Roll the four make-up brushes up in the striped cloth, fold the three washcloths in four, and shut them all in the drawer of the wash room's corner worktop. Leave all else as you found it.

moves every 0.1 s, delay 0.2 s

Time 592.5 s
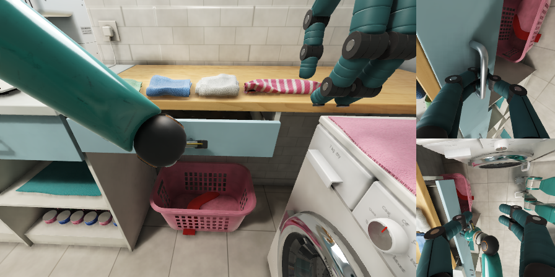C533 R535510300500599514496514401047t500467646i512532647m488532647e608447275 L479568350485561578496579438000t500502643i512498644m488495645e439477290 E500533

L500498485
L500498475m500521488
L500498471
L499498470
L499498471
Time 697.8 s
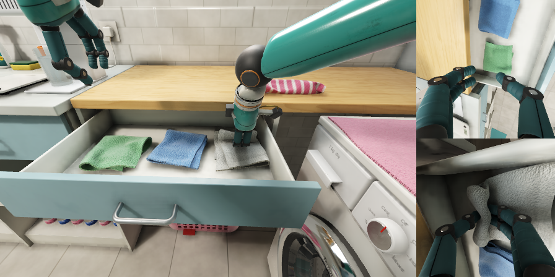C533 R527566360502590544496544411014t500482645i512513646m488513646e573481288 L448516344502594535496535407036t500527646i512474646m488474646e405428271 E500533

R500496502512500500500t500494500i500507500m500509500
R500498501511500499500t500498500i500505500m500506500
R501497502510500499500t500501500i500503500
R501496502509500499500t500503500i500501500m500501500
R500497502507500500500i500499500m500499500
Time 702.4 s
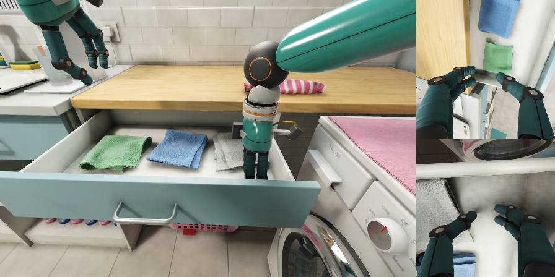C533 R528570325500600496495496400031t500475645i512524646m488524646e582479286 L448516344502593535496536407036t500527646i512474646m488474646e405428271 E500533

R500500506
R500500506
R500500506
R500500506
R501500506
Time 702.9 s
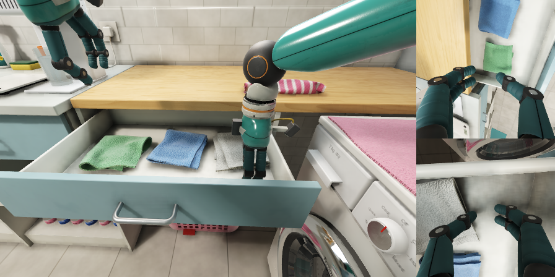C533 R528570328500600496495496400031t500475645i512524646m488524646e580480287 L448516344502593535496535407036t500527646i512474646m488474646e405428271 E500533

R501500506
R500500507
R500500506
R500500506
R500500506
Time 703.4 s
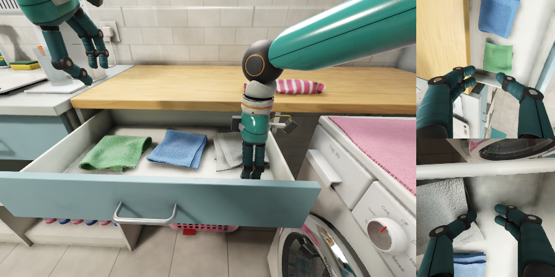C533 R528570332500600496495496400031t500475645i512524646m488524646e578481287 L448516344502593535496535407036t500527646i512474646m488474646e404428271 E500533

R500500506
R501500505
R500500504499500500500e495498501
Re495497501
hold
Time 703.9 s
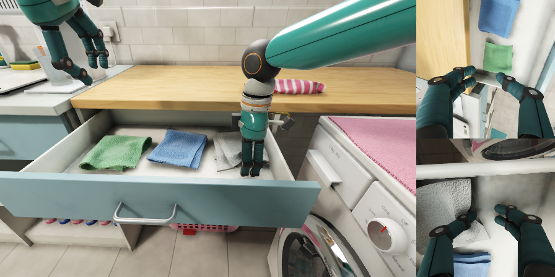C533 R528570335500600495495495400031t500476645i512524646m488524646e576482287 L448516344502593535496535407036t500527646i512474646m488474646e405428271 E500533

hold
R501500500
hold
hold
R500500499
R500499497
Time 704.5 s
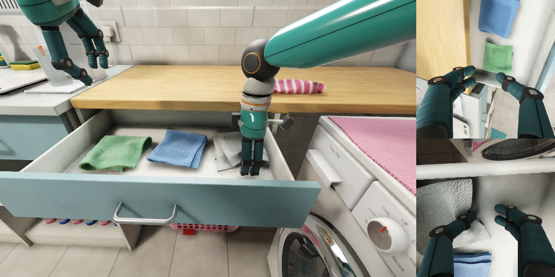C533 R528570335500600495495495400031t500476645i512524646m488524646e575481287 L448516344502593535496535407036t500527646i512474646m488474646e405428271 E500533

R500498494
R499497492
R499497491
R499497491
R498495493
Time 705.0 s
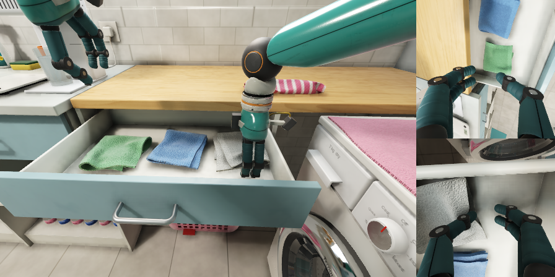C533 R528569332500600495495495400031t500476645i512524646m488524646e577480287 L448516344502593535496536407036t500527646i512474646m488474646e405428271 E500533

R498493496
R498491499
R498490501
R498492503501500500500
R499495505502500500500
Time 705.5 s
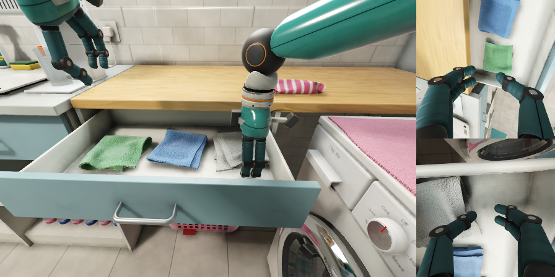C533 R527566330500600495495495400031t500476645i512524646m488524646e579478287 L448516344502593535496536407036t500527646i512474646m488474646e405428271 E500533

R499498507503500500500
R499500510503500500500
R499502510503500500500
R499503508503500500500
R499505505
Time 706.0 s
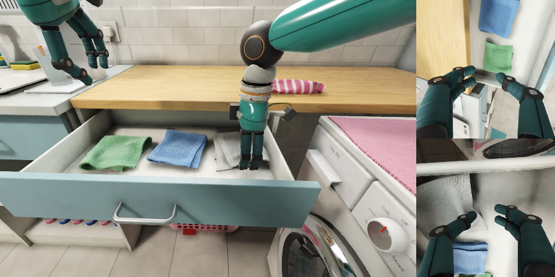C533 R526564334500600499495499400031t500476645i512524646m488524646e578477288 L447516344502593535496535407036t500527646i512474646m488474646e404428271 E500533

R499508503
R500509501
R500509500
R501507500
R500506500
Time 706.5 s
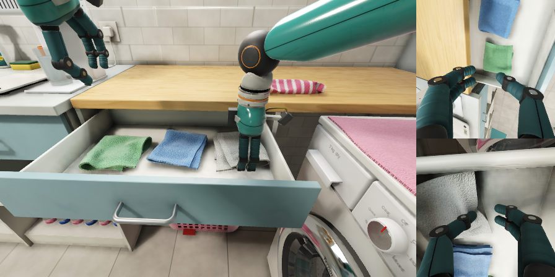C533 R526567336500600501495501400031t500476645i512524646m488524646e576479288 L448516344502593535496535407036t500527646i512474646m488474646e405428271 E500533

R500505500
R500505500
R500503500
R500502499
R500502499
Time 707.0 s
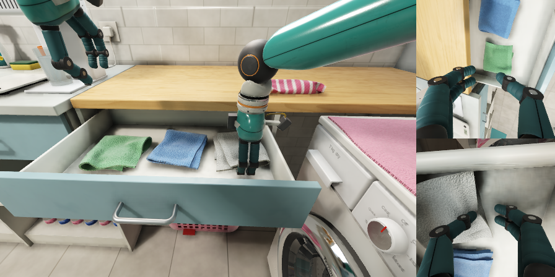C533 R526570336500600502495501400031t500476645i512524646m488524646e576481287 L448516344502593535496536407036t500527646i512474646m488474646e405428271 E500533

hold
hold
R500499500
R500496500
R500493501501500499500
R500492502
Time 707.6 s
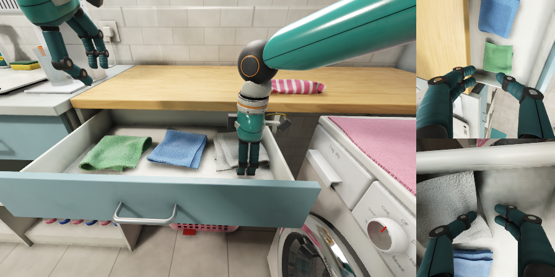C533 R526570336500600502495502400031t500475645i512524646m488524646e576481287 L448516344502594535496535407036t500527646i512474646m488474646e405428271 E500533

R500494504502500500500
R500497506
R500501506502500500500
R500505504
R500507502
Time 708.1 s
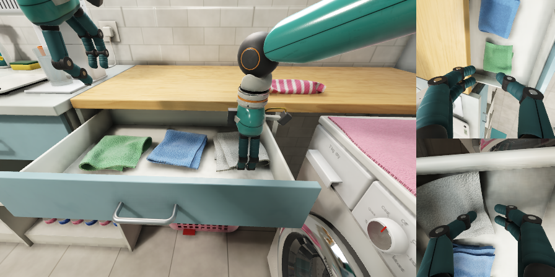C533 R526567338500600504495504400031t500475645i512524646m488524646e576479288 L448516344502593535496536407036t500527646i512474646m488474646e404428271 E500533

R500507501e496501500
R500506500
R500504500
hold
R500503499500500500500
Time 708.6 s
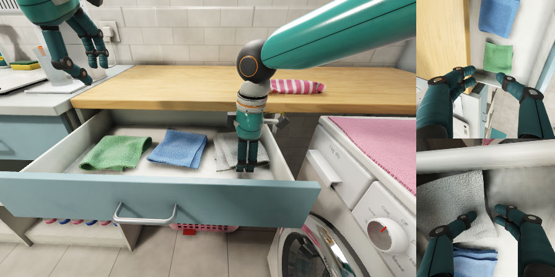C533 R526570339500600506495506400031t500476645i512524646m488524646e574480288 L447516344502593535496536407036t500527646i512474646m488474646e405428271 E500533

hold
R500502499
Rt500503501i500497501m500497501
R500502499500500500500t500504500i500496500m500496500
R500501499t500505500i500495500m500496500
R501501500t500505500i500495500m500495500
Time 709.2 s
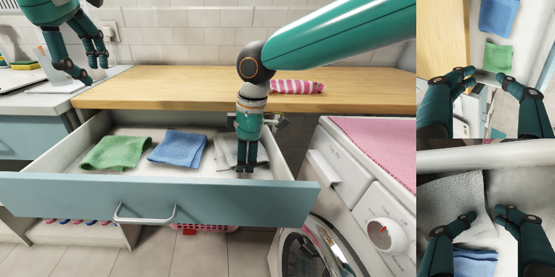C533 R526571339500600506495506400030t500476645i512523646m488523646e574481288 L448516344502594535496535407036t500527646i512474646m488474646e405428272 E500533

R501501501t500505500i500495500m500495500
R500502502t500505500i500495500m500495500
R500502502t500505500i500495500m500495500
R501501502499500500500t500505500i500495500m500495500
R501501502498500500500t500505500i500495500m500495500
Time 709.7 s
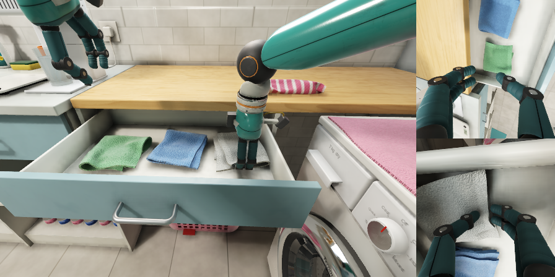C533 R526570340500600507495507400018t500482646i512516647m488517647e574481288 L448516344502593535496535407036t500527646i512474646m488474646e405428271 E500533

R500502502t500505500i500495500m500494500
R500502502498500500500t500505500i500495500m500494500
R500502502498500500500t500505500i500494500m500494500
R500502501498500500500t500506500i500494500m500493500
Rt500505500i500494499m500493499
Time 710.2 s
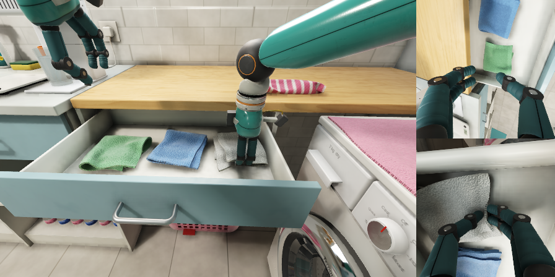C533 R526570341500600505495505400005t500488646i512510647m488510647e572481288 L448516344502593535496536407036t500527646i512474646m488474646e405428271 E500533

Rt500506500i500493499m500492499
Rt500504498i500496498m500494497
R501502500t500510495i500492496m500490495
Rt500515492i500488494m500486493
Rt500516492i500487494m500486494
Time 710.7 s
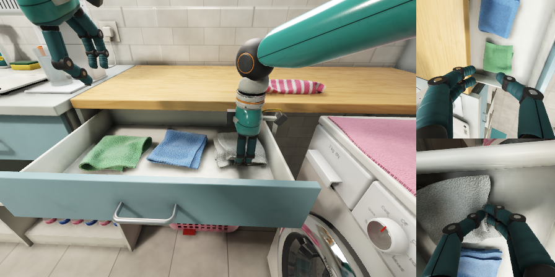C533 R526570342500600504495504400000t500491647i512506648m488507649e571482288 L448516344502593535496536407036t500527646i512474646m488474646e405428271 E500533

hold
Ri500488495
hold
hold
R500501501496500500500t500512494i500492496m500490495
R500501500494500500500t500500498i500504499m500502499
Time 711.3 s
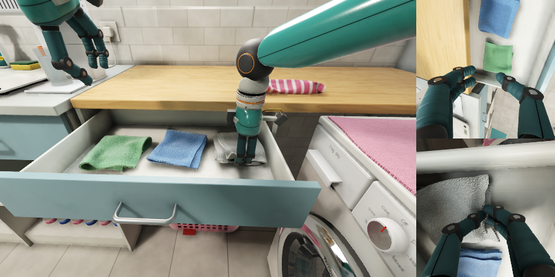C533 R526570342500600503495503400000t500492646i512503647m488505647e571482288 L448516344502593535496536407036t500527646i512474646m488474646e405428271 E500533

R500501498495500500500t500486500i500518500m500516500
R500501497t500481500i500521500m500520500
R500501497t500480500i500519500m500520499
R500500497499500500500t500484500i500510500m500510500
R500501497t500489500m500504500
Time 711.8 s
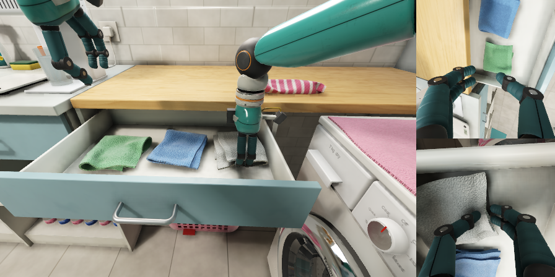C533 R526570341500600497495497400016t500483645i512516647m488516647e568483288 L448516344502593535496535407036t500527646i512474646m488474646e405428271 E500533

R500501497500500500500i500501500
R500501497501500500500
R500500497t500499501
R500500497t500501501
R500501497500500500500t500502501
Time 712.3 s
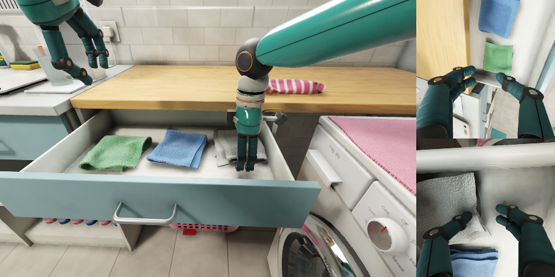C533 R526570339500600497495497400042t500467645i512526647m488526647e570483288 L448516344502593536496536407036t500527646i512474646m488474646e405428271 E500533

R500501496501500500500t500503500
R500501496502500500500t500504500
R500502497505500500500t500505500
R500502498506500500500t500505500
R500502499507500499500
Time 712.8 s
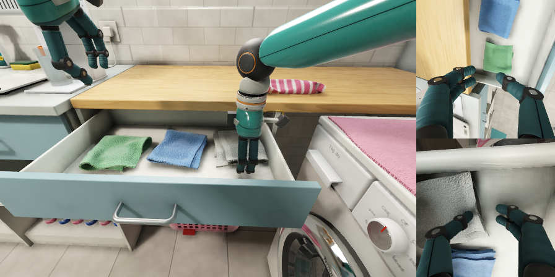C533 R526570338500600500495500400040t500469646i512526647m488526647e573482288 L448516344502593535496536407036t500527646i512474646m488474646e405428271 E500533

R500502500507500499500t500503500
R500502500506500500500
R500501500504500500500
Re500496501
hold
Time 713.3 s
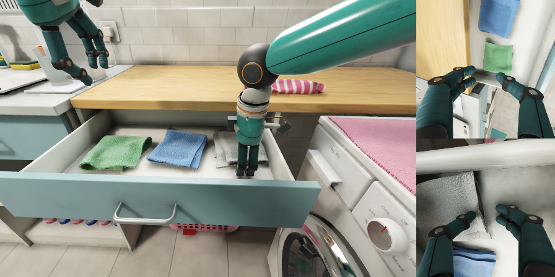C533 R526571337501599513495513401035t500474646i512526647m488526647e578480287 L448516344502593535496536407036t500527646i512474646m488474646e405428271 E500533

hold
Rt500500499
hold
R500498499
R500495500
R500494502499500500500
R500495504498500501500t500499500
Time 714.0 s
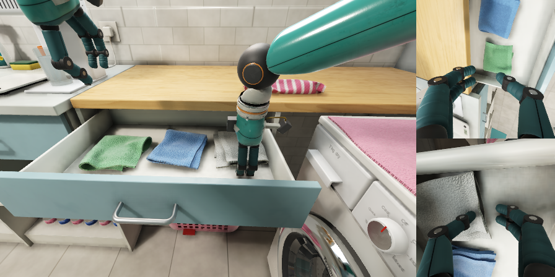C533 R526571337501599513495513401035t500474645i512526647m488526647e578478288 L448516344502593535496535407036t500527646i512474646m488474646e404428271 E500533

R500498504497500501500
R500502503497500500500
R500506502
R500507501
R500507500
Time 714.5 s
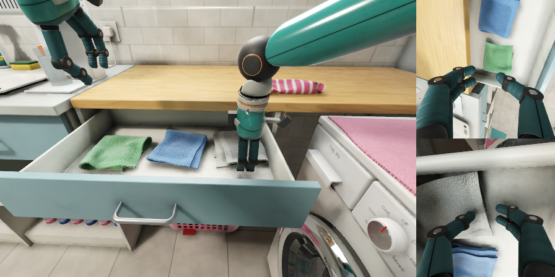C533 R526569339500600509495509401036t500473645i512526647m488526647e576479288 L448516344502593535496536407036t500527646i512474646m488474646e404428271 E500533

R500505500t500500501
R500504500
R500503500499500500500
hold
hold
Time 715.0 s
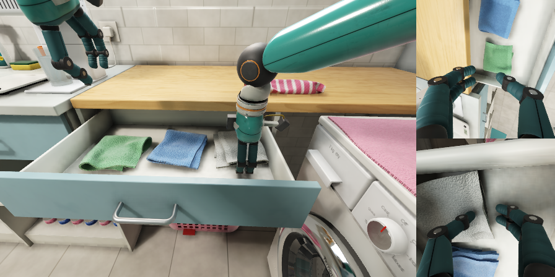C533 R526571339500600510495510401036t500473645i512526647m488526647e575480288 L448516344502593535496536407036t500527646i512474646m488474646e405428271 E500533

R500503499503500499500
R500502498507500499500
R500502499505500500500
hold
hold
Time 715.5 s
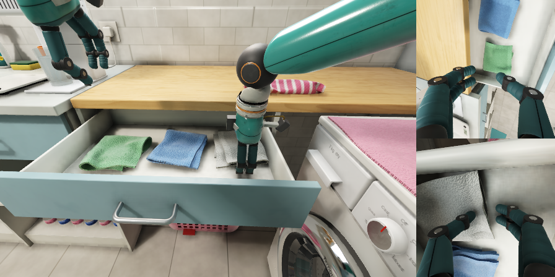C533 R526571339501599515495515401036t500473646i512526646m488526646e577479288 L448516344502594535496535407036t500527646i512474646m488474646e405428272 E500533

Rt500506500i500496501m500496501
R500503500501500500500
R500503501502500500500t500506500i500495500m500495500
R501503502503500500500t500506500i500495500m500495500
R501503502503500499500t500506500i500495500m500495500
